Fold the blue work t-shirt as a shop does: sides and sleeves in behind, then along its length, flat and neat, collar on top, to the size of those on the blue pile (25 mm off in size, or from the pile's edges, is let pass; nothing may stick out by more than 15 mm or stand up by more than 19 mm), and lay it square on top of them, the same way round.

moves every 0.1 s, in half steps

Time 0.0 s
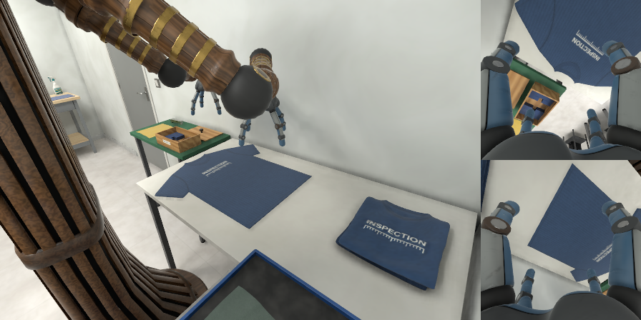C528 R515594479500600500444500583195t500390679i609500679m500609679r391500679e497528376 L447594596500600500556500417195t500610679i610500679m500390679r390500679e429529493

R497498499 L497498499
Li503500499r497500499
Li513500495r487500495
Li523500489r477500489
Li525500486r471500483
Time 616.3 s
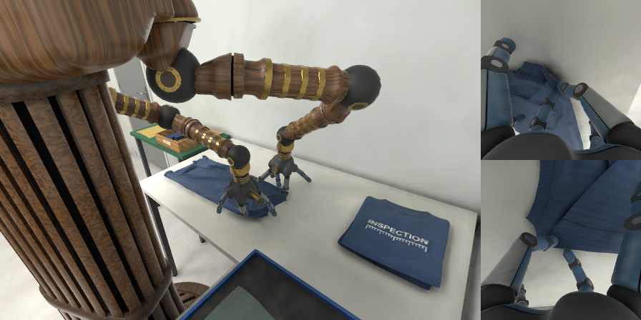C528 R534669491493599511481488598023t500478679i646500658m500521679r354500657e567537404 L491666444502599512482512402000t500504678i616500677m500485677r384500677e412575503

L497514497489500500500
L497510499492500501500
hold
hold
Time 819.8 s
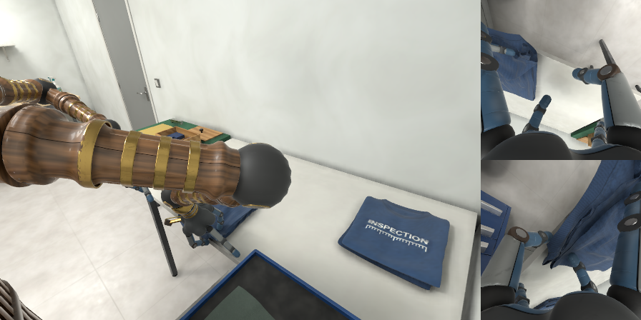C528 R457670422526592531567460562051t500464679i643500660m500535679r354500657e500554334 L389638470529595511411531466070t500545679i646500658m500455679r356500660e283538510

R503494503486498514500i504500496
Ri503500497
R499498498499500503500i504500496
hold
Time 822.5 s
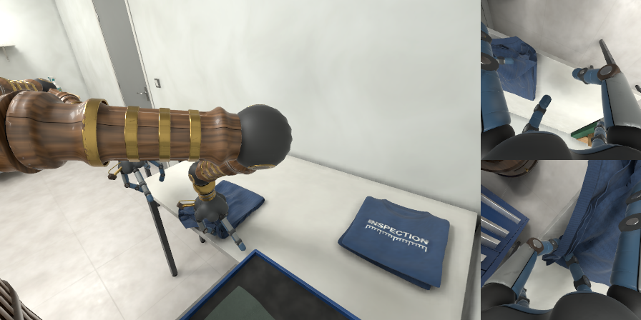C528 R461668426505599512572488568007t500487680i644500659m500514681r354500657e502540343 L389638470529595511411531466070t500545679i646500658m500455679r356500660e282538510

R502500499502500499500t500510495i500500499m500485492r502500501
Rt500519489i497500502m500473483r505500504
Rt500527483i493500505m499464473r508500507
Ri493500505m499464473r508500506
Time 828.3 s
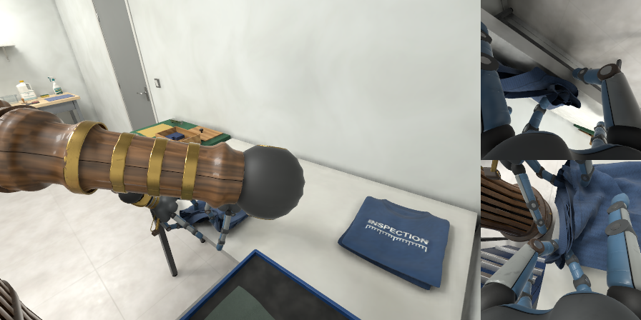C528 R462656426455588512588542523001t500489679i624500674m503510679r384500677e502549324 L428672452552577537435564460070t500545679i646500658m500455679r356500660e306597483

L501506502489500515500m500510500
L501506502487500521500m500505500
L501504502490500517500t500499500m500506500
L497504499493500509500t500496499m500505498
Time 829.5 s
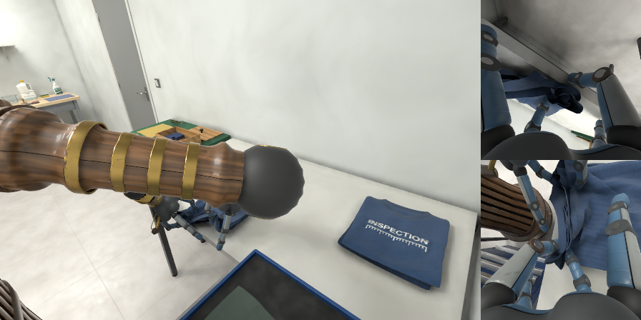C528 R462656426455588512588542523001t500489679i624500674m503510679r384500677e502549324 L427673451546583532430556456045t500532677i637500665m500467677r360500663e309596484

Lt500498500i506500495m500505499r496500497
Lt500499500i501500499r501500501
L498502501t500497499i497500502m500508498r504500503
Lt500503501i504500496m500499501r501500501
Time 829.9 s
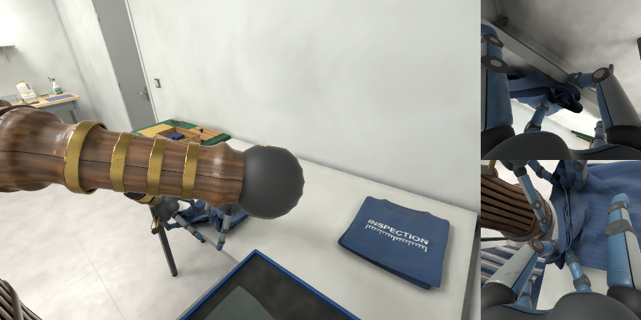C528 R462656426455588512588542523001t500489679i624500674m503510679r384500677e502549324 L427673451546583532430556456045t500531677i636500666m501467678r359500662e309596484

L497500499497500503500t500498500i509500492m499504499r496500497
L497494499494500511500t500497499i508500494m499506498r499500499
L498492501490500517500i505500496m500508497
L500492500487498521500t500496499i502500499m500509497r502500502
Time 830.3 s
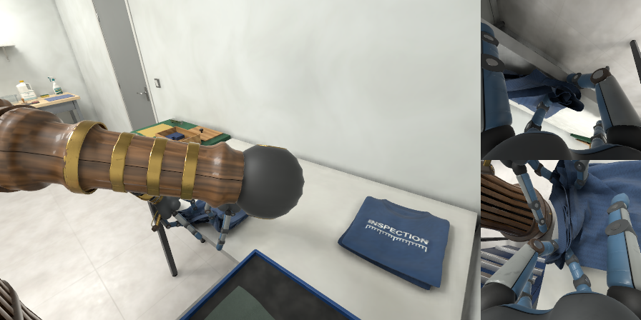C528 R462656426455588512588542523001t500489679i624500674m503510679r384500677e502549324 L426672451540587529426549454042t500529677i642500661m500468678r360500663e311594486

L501490502485498521500t500496499i498500501m500509497
L503490503486500523500t500496499i497500502m499509497r499500499
L503492503487500521500i498500502e540484512
L502494504488500518500t500499500m499502500
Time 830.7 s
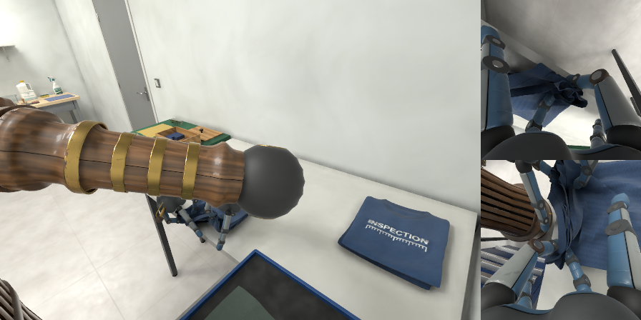C528 R462656426455588512588542523001t500489679i624500674m503510679r384500677e502549324 L427671451526595520420532450032t500526676i635500667m501474676r363500665e318592487

L501494502492500512500i504500497
R497498499 L500498500496500506500m499501500
Lt500498499i502500498m499503499r497500498
L497500499t500497499i499500501m499504499r499500499
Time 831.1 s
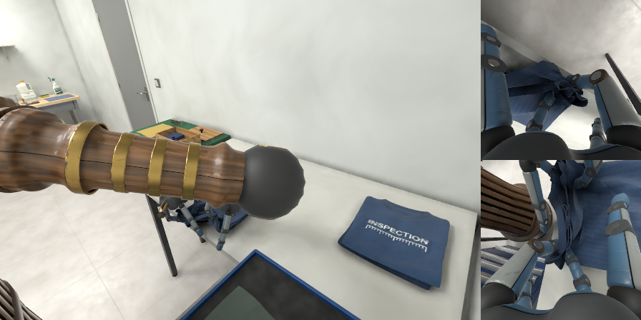C528 R462656426455588512588542523001t500489679i624500674m503510679r384500677e502549324 L427670451520597516418526449031t500526677i639500664m501475676r364500666e321591488

Lt500497499i496500503m499505498r501500501
Li492500505r504500503
Lt500499500i493500505m499503499r507500505
Lt500501501i494500504m500499501r505500503
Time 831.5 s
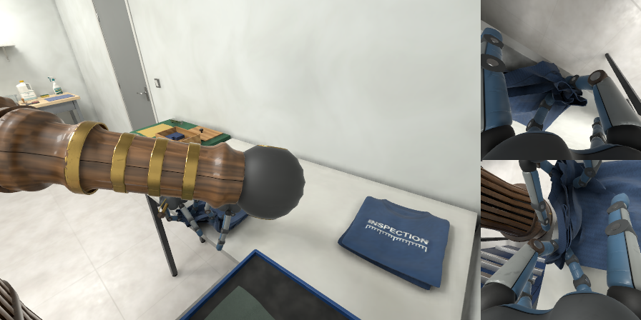C528 R462656426455588512588542523001t500489679i624500674m503510679r384500677e502550324 L427670451520597516418526449026t500523676i631500669m500477675r366500668e321591488

Lt500502501i494500504r501500501
Lt500502501i498500501m500497502r499500499
Lt500502501i502500499m499497502
Lt500502501i504500497m499496502r496500497
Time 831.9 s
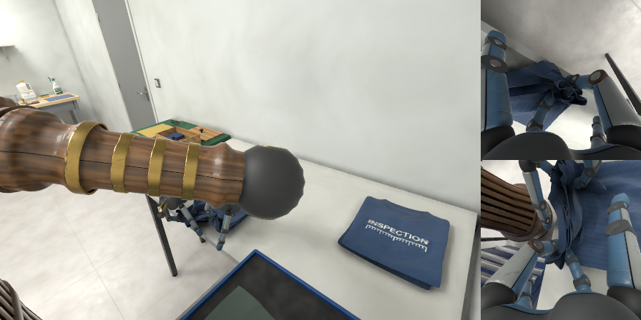C528 R462656426455588512588542523001t500489679i624500674m503510679r384500677e502550324 L427670451520597516418526449030t500526677i630500670m501476676r368500669e321591488

Li506500495r496500497
Li507500494m500496502r495500496
Lt500501501i508500494r496500496
Lt500499500i507500495m500499501r495500496
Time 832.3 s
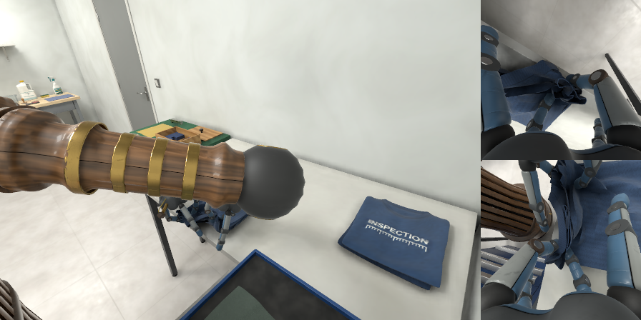C528 R462656426455588512588542523001t500489679i624500674m503510679r384500677e502550324 L427670451520597516418526449033t500527678i636500665m501474677r364500665e321591488

L500496500495500509500t500492497i502500499m499509496r498500499
L503492501491500515500t500484491i495500504m499521489r505500503
L505492502491500515500t500484491i492500506m499523488r508500506
L505494502493498509500t500488494i492500506m500518490r508500506
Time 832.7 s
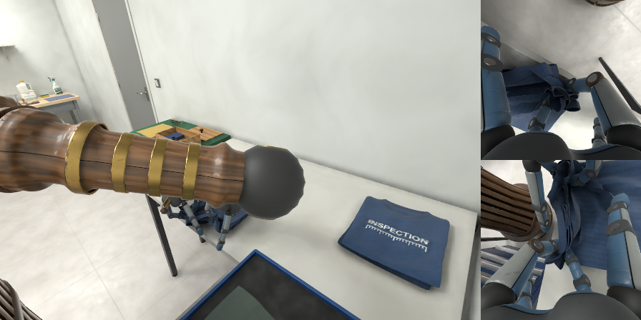C528 R462656426455588512588542523001t500489679i624500674m503510679r384500677e502550324 L428669451512599511417516447006t500514672i634500667m500488670r367500667e325589488

L503496503i492500505r508500505
L502498504t500492497i493500505m500511494r508500505
L502498504t500491495i494500504m500514492
L503500503501500497500t500489494i494500503m500516491r507500504
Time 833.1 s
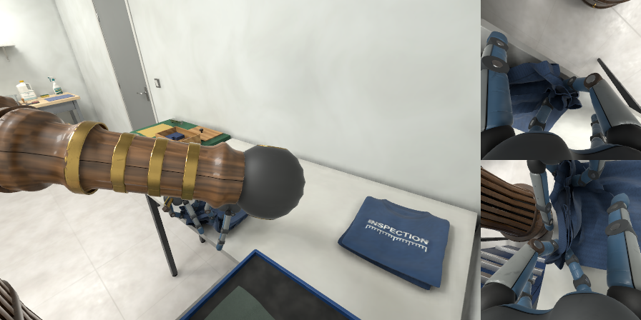C528 R462656426455588512588542523001t500489679i624500674m503510679r384500677e502549324 L429669452511599510417514447005t500514673i627500672m500489670r374500672e327589488

L503500503503500497500t500487493i498500501m500517490r506500503
L502500504503500497500i498500501m500517490
L501498502503502497500t500486492i496500502m500518489r504500502
L500498500503502497500i496500502r504500502
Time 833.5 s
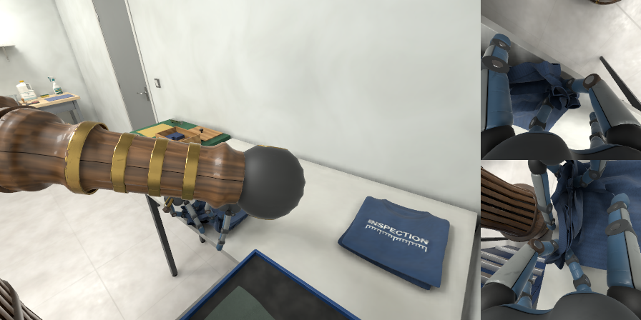C528 R462656426455588512588542523001t500489679i624500674m503510679r384500677e502549324 L430669452513598512417517447004t500513674i623500674m500489672r380500675e326589488

Lm500519488r504500502
L498500501i497500501
hold
Li497500501m500520487
Lt500486491i497500501r501500500
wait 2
Lm500520486
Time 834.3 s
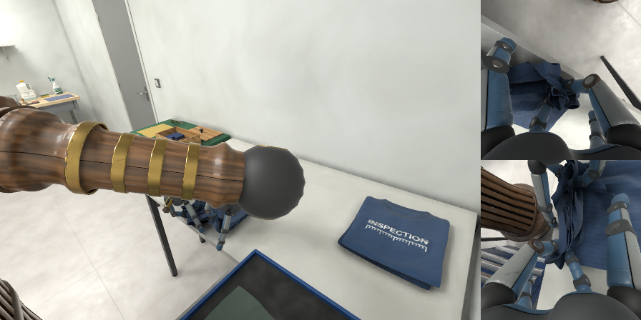C528 R462656426455588512588542523001t500489679i624500674m503510679r384500677e502550324 L430669453514598512417518448004t500513674i616500677m500489673r385500677e326589488

R497496499500500496500 L498494501499502498500
R497492499501502493500 L499488503499506498500
R497488499501502493500 L499482503498508496500
R500488500502500490500 L499478503498510496500e497482514
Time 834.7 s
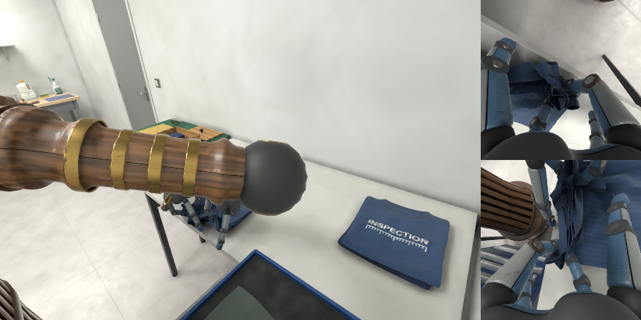C528 R462655426458590513590538522001t500489679i624500674m503510679r384500677e503547323 L430666453516598511415519451004t500513674i615500677m500489673r385500677e325588489

R500488500502500488500 L500476504499512498500
R500488500502502488500 L500474504497512497500
R498486501502502488500 L500472506497512497500
R498484501502502488500 L501470508498512496500
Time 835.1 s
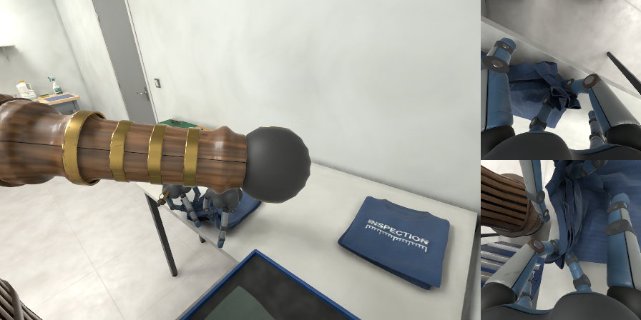C528 R463653427466593514593530522001t500489679i624500674m503510679r384500677e504542324 L431661454519598508411520458004t500513674i615500677m500489673r385500677e323584493

R497484499502500488500e505472511 L501470508498510496500
R497486499504500488500e504474509 L501470508497510497500
R499484503502502490500e503478507 L503470507497510497500
R501484502501502491500 L505470507497510497500
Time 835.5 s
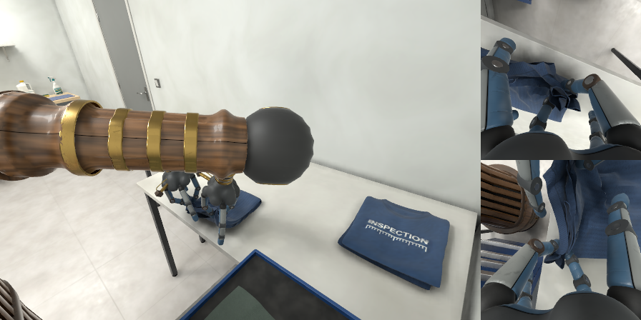C528 R463650427474595516595522521001t500489679i624500674m503510679r384500677e505536325 L432655456521598504409522465004t500513674i615500677m499489673r385500677e322580496

R503486501500502489500 L506472508498508496500
R500488500501502491500 L504474509498506496500
R497488499501502491500 L502476510497506497500
R500488500501502493500 L503480507497504497500e499484509
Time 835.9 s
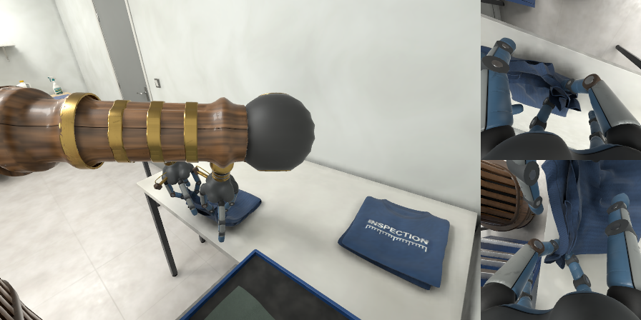C528 R464648427481597516597515520001t500489679i624500674m503510679r384500677e505532327 L433649458524597501407523470004t500513674i615500677m499489673r385500677e320577498

R498490501500502496500 L502484506499504498500e503486507
R498494501500500496500 L502486504e502492506
R497496499 L501490502499502498500
hold
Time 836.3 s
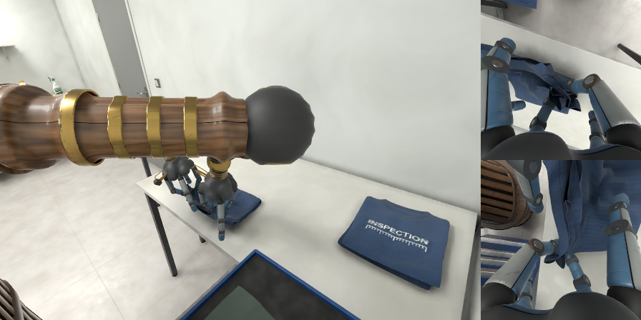C528 R464646428484597517597512520001t500489679i624500674m503510679r384500677e505530328 L434646459525597500407524472004t500513674i615500677m499489673r385500677e320575499

hold
hold
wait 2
R501492502499502498500 L501494502
R504486505 L502486506499502498500
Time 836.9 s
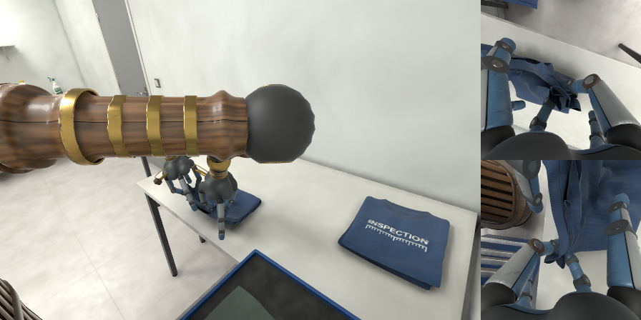C528 R465645428485597517598512519001t500489679i624500674m503510679r384500677e506530328 L434646459525597500407524472004t500513674i615500677m499489673r385500677e320575499

R505480507500500496500 L506480508500504496500
R506476508 L506476508500504496500
R506472510500502496500e500478515 L508474510498504496500
R509470511500502496500 L509472511498504496500
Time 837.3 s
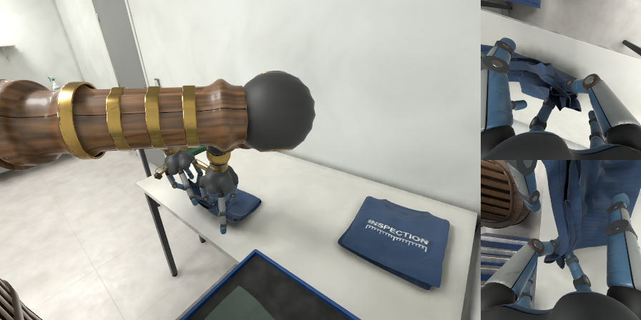C528 R467640430488598517598509518001t500489679i624500674m503510679r384500677e506526329 L437641461528596498407527475004t500513674i615500677m499489673r385500677e320573500

R511468511500502496500 L510468513500504496500
R511468511500502496500 L510466513500504494500
R511466511500502494500 L510468513498506494500e499482509
R512466512500502494500 L512466512498506494500e502480510
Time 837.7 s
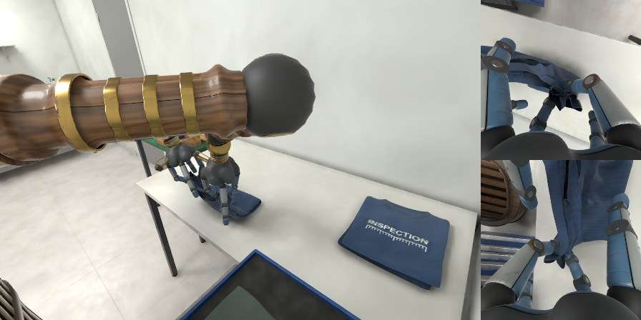C528 R470633433492598517598505517001t500490679i624500674m503511679r384500677e506521331 L439634464531595496407530478004t500513674i615500677m499489673r385500677e319570502

R512466512500502496500 L512466512498506494500
R510468513502502495500 L510468513498506494500
R512468512501502493500e498476512 L510468513500504494500
R508470510e497478514 L509470511500504494500
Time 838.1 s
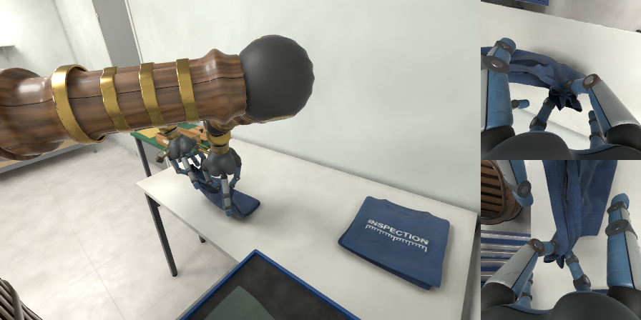C528 R473627436496598518599501515001t500490679i624500674m503511680r384500677e506516332 L442627467535593494408533481004t500513674i615500677m499489673r385500677e319567504

R508472510500500496500e497482514 L508472510498504496500
R508474508500500496500 L508476510498504496500
R507480506500502496500 L505480507
R504484505 L502484506499502498500
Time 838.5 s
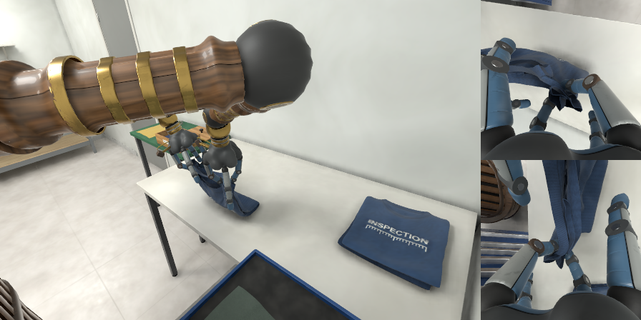C528 R475622438499598518599498514001t500490679i624500674m503511680r384500677e505511334 L444622469537593492408535483004t500513674i615500677m499489673r385500677e318564504

hold
R500496500 L500496500
hold
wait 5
R501492502 L501492502
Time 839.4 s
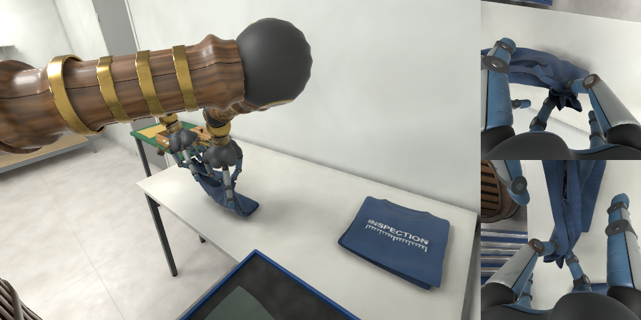C528 R475621438499598518599498514001t500490679i624500674m503511680r384500677e505511334 L445622470537593492408535483004t500513674i615500677m499489673r385500677e319564505

R504488505499500498500 L504486505499502498500
R507484506 L508484508
R508480508501502497500 L508482510499502498500
R508476510500502496500 L508478510498502496500
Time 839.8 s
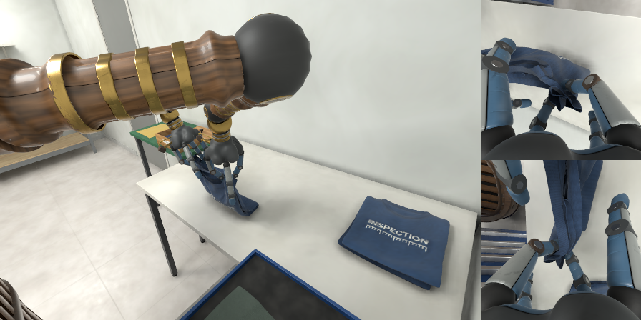C528 R477618440500598518599497514001t500490679i624500674m503511680r384500677e505509334 L446619472538592491408536484004t500513674i615500677m499489673r385500677e319562505

R509476511e495484515 L508474510498504496500
R509474511500500496500 L508474510500504496500e508486508
R509470511500502494500 L509472511500502496500
R508468510 L511468511498502496500
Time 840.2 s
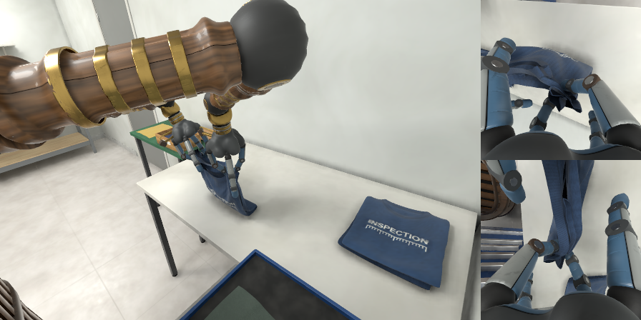C528 R480613442504598517599494513001t500490679i624500674m503511680r384500677e504505337 L449613474540591489409539486004t500513674i615500677m499489673r385500677e320560507

R508470508500502496500 L510468509498504496500
R509468507500502494500 L508468508498504494500
R508466508 L505466507498504494500
R505466507500502496500e495482513 L505466507
